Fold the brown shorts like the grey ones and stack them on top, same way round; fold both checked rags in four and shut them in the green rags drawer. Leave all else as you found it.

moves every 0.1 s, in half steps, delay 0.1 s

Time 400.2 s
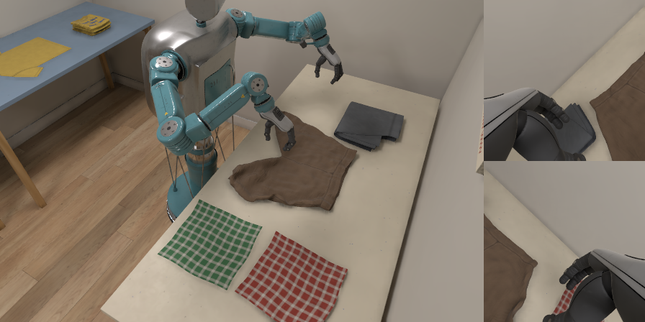C545 R533696463493600504585509448052t515513624i521580625m504580625e454677447 L592696562493600505415492552052t515487624i521419626m504420626e570683635

R503548499e518570499 L503548497e507564485
R503556499e513572500 L503556499e507566490
R500554500e512570499 L500556500502500501500e506564492
R500546500e512560497 L498546499e507558490
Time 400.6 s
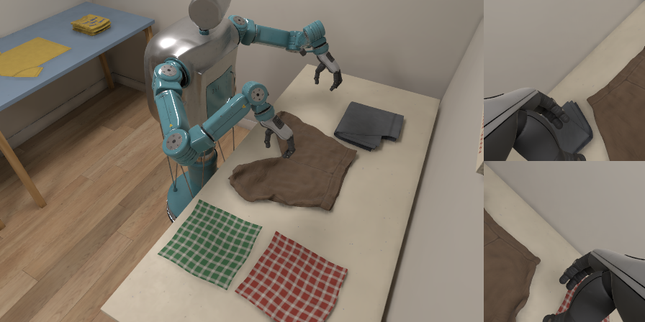C545 R533705463492600505585509449052t515513624i521580625m504580625e456688447 L592705561493600505415491552052t515487624i521419626m504420626e571694633

R500542500501500503500e512554497 L500540500e509554491
R500540500e512554497 L500540500e508552493
R499536502500500500500e512552497 L499538502e510550493
R499534502e513554495 L499536502e510550492
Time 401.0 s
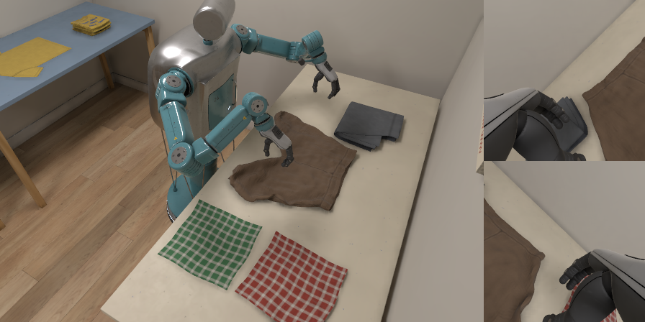C545 R533716463492600505585510449052t515513624i521580625m504580625e459704446 L592716562492600505415491552052t515487624i521419626m504420626e573709631

R498530499e518552495 L498528499498500499500e513548486
R498516499e517538497 L498514499e511536485
Re511518501 Le504514491
R499496502
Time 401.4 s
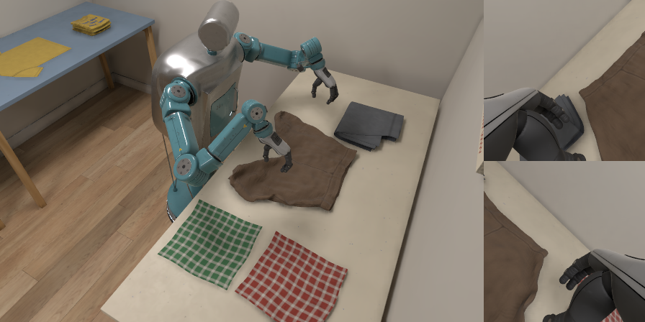C545 R533721463492600505585509448052t515513624i521580625m504580625e462711446 L592721562493600505415491552052t515487624i521419626m504420626e575716629

R499500502 L499500502
R500504500500500500500
Rt500501500 Lt500499500m500501500
R507506499t500502500i500499500e499496497 L504506495t500498500i500501500
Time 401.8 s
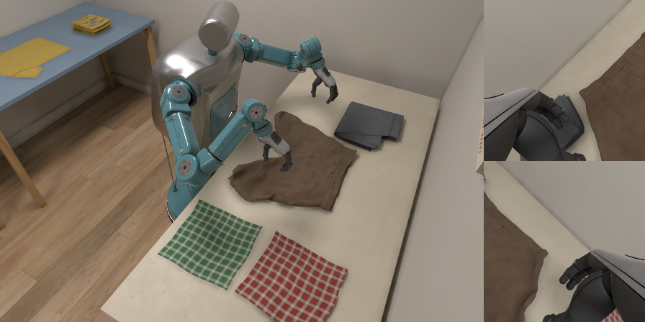C545 R532720463492600505585509449052t515513624i521580625m504580625e462712446 L592720562493600505415491552052t515487624i521419626m504420626e575716629

R520512496498500499500t500508500i500495500m500498500e499490497 L511512485t500493500i500504500m500502500e503490503
R535520492t500502500i500498500m500499500e502484496 L522520472499500497500t500498501i500503500e506480507
R547526489499500497500t500508499i500495499m500497499e508484497 L532528464t500496500i500503500m500502500e506480501
R554532488500500496500t500498500i500501500m500498500e518498504 L536534460497500497500t500502500i500500499m500501500e504496486
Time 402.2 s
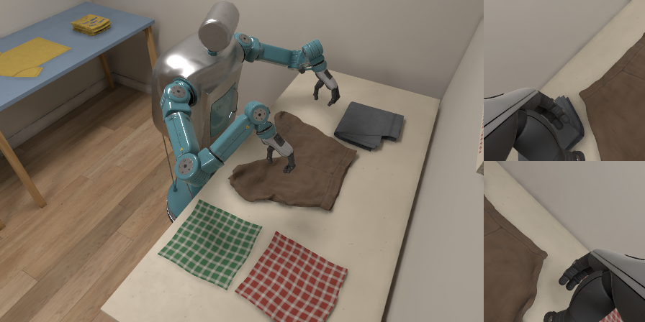C545 R538723462493600504585508448046t515518624i521577625m504579625e463709445 L595723558494600504415492552046t515483625i521422626m504422626e576713629

R559534487498500495500 L538534456e500508476
R558534489m500500501 L536534455497500497500i500499500
R556534488497500497500 L536532455
R556534488497500497500 L537534458497500497500
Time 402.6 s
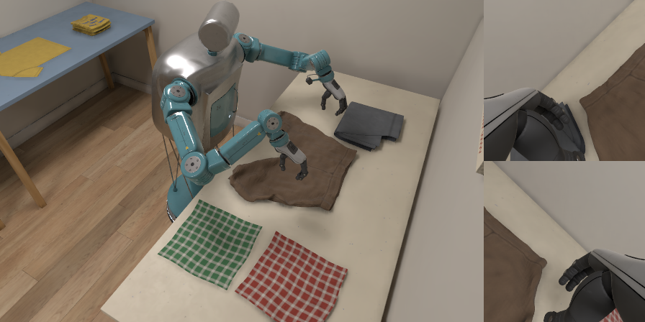C545 R550730459495600503585506448046t515517624i521578625m504578625e469711448 L603730548495600503415494552047t515484624i521422625m504422626e576715623

R557534487498500495500 L538532456
R557532487 L535534457497500497500
R556532488497500497500 L536532455497500497500
R556532488497500497500 L537534458497500497500
